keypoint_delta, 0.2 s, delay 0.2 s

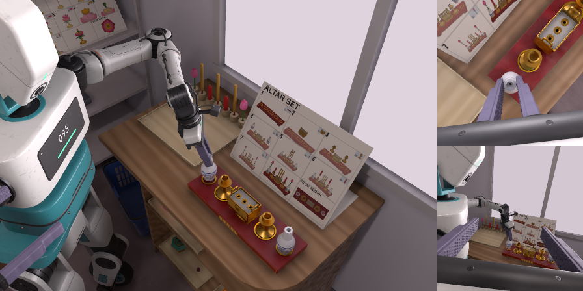R -339 609 422, 53 7 84, 84 4 -53, 128. L -28 951 862, 29 96 -1, 1 -1 -100, 26. Camera 1089, 0 72 70, 100 0 0

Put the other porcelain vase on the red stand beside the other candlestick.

R500500500 L499511500500500505500500495
